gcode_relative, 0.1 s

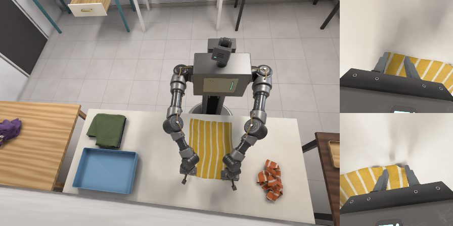R 677 -182 847, 7 0 -100, -2 -100 0, 44. L 692 86 847, 14 -1 -99, -2 -100 0, 44. Base. Camera 859 -123 2270, -41 -16 -90, -11 99 -12

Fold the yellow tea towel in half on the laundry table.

T1 G91 G1 X-0.5 Y0.7 Z-7.6
T2 G91 G1 X-0.6 Y0.1 Z-8.5
